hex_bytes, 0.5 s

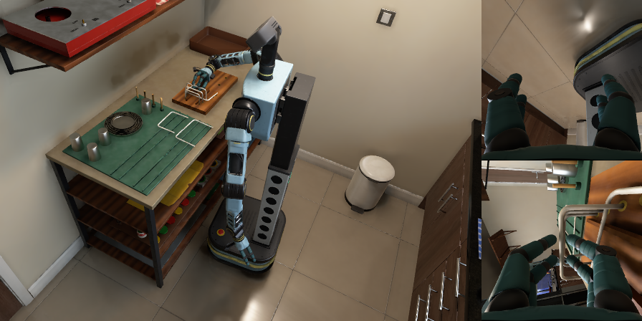R -135 1181 1703, -43 20 -88, 9 98 18, 14, tips 18 -15 131, 19 15 131, -19 15 131, -19 -15 131. L 180 1647 943, 31 95 -5, -44 19 88, 112, tips 19 66 131, 19 -66 131, -19 -66 131, -19 66 131. Base. Camera 2128, 7 72 69, 100 -10 0

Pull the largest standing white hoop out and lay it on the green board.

8018037EB800800800F1380084B8008007C27FF8007B280080083E7FF800800800800800800000800800800800800800800800800800800800800800800
